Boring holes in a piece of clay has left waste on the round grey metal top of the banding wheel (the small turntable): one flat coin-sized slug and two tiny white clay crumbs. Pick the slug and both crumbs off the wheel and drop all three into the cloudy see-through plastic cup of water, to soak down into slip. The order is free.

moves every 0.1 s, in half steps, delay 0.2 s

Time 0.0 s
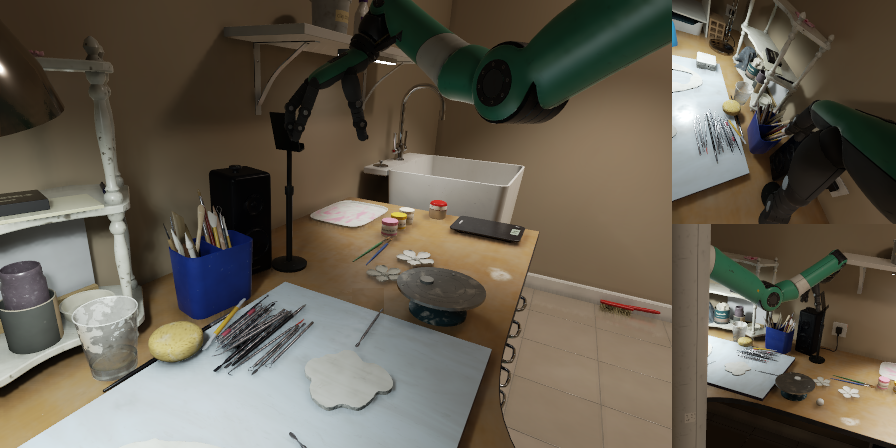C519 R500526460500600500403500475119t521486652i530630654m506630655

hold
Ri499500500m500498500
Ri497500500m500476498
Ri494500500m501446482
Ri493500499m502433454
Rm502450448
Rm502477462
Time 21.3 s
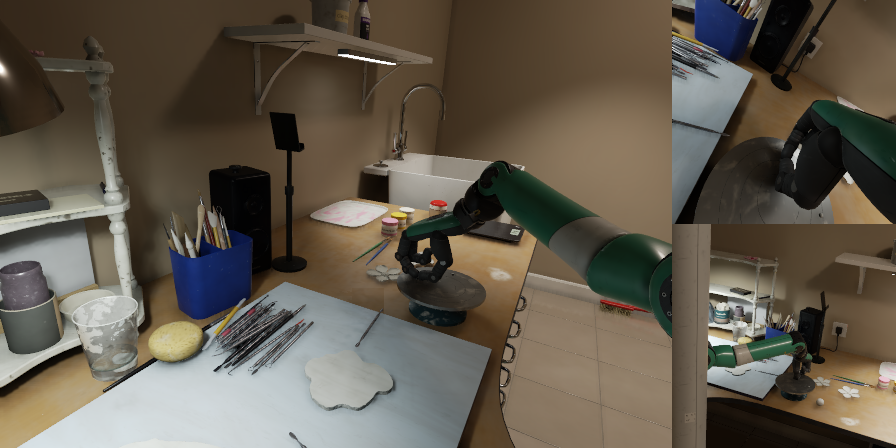C519 R551599444496600503427495568000t524546633i528567635m509554586

hold
hold
R500498500m500500501
R500490500m500500501
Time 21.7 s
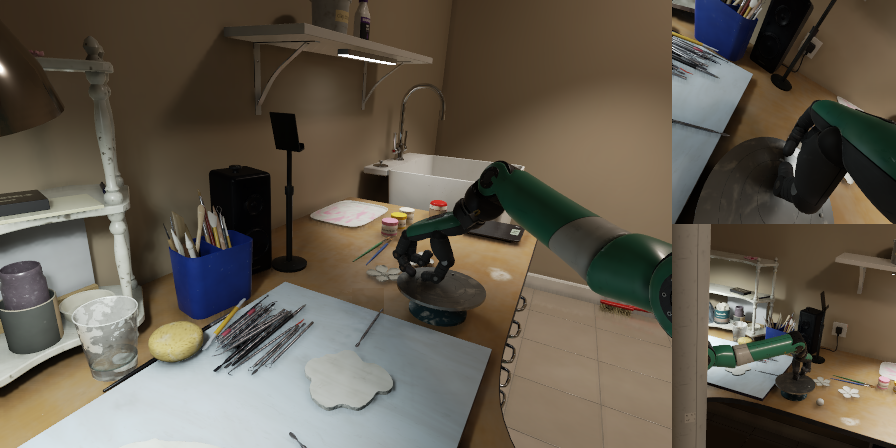C519 R551599444496600503427495568002t524542633i527574635m509554592

R502480499
R508472498
R511472496
R508482498
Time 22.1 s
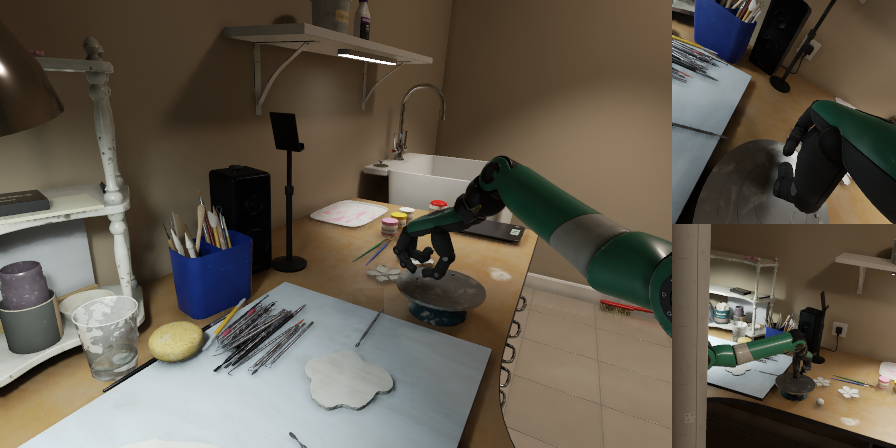C519 R551596444496600503427495568003t524542633i527575635m509554592

hold
hold
R494506500500490500500
R487512498500478500500t500502499i500498499m500500499
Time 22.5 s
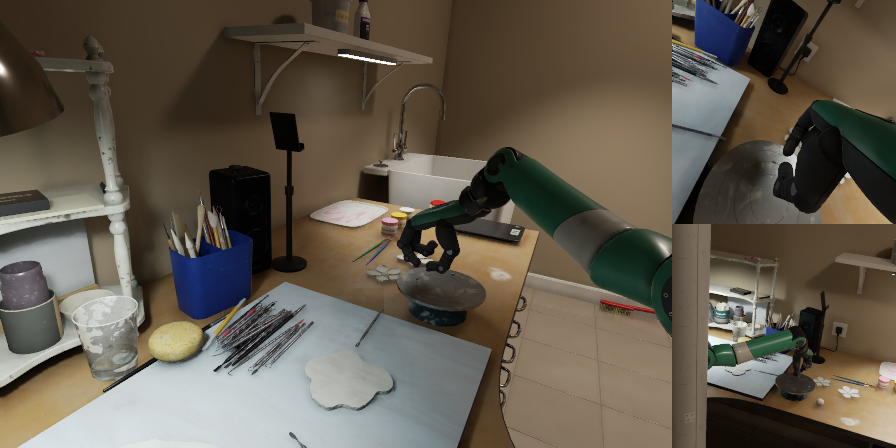C519 R552593444496600503427495568003t524542633i527575635m509554593

R487522498500474500500t500502500i500499500m500500501
R489526499500474500500i500499500m500500499
R494522500500482500500i500499500m500500497
R498512501i500500501m500500501
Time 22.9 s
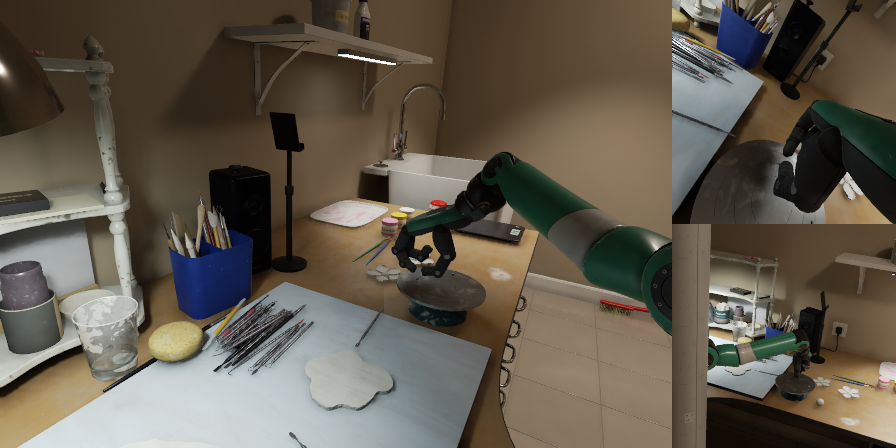C519 R550598443496600503416495554000t524543633i527574635m509554593

R499508498
R500506500m500500502
hold
hold
